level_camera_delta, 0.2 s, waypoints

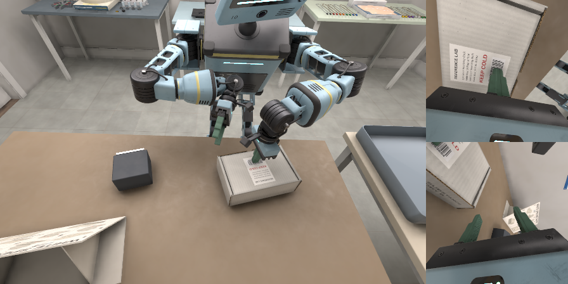R 28 516 463, -27 42 -87, -13 -91 -40, 70. L 170 577 422, -9 100 1, -25 -3 97, 0. Base. Camera 667, 2 76 65, 100 -3 0

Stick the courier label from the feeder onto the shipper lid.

R499501498500499500500 L501485500499501500500 B500500500
